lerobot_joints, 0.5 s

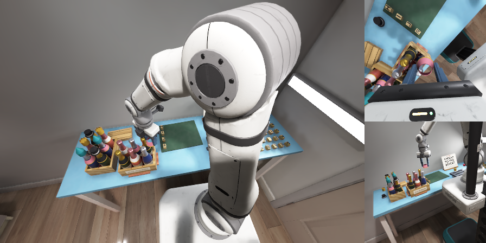R joints -38 9 126 0 46 82, 365 238 240, 0 -1 -100, -69 -72 1, 44. Torso joints 496. Base. Head -8 49. Camera 1 139 765, 65 -9 -75, -14 -99 0
{"j1.pos": -38.1, "j2.pos": 8.7, "j3.pos": 125.9, "j4.pos": -0.4, "j5.pos": 45.7, "j6.pos": 82.4, "grip.pos": 40, "t1.pos": 496.3, "forward.pos": 0.0, "left.pos": 0.0, "turn_left.pos": 0.0, "pan.pos": -8.0, "tilt.pos": 48.6}

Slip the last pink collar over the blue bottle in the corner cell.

{"j1.pos": -43.9, "j2.pos": 12.2, "j3.pos": 123.0, "j4.pos": 0.3, "j5.pos": 45.0, "j6.pos": 88.2, "grip.pos": 40, "t1.pos": 496.3, "forward.pos": -0.1, "left.pos": 0.0, "turn_left.pos": 0.0, "pan.pos": -8.1, "tilt.pos": 48.6}
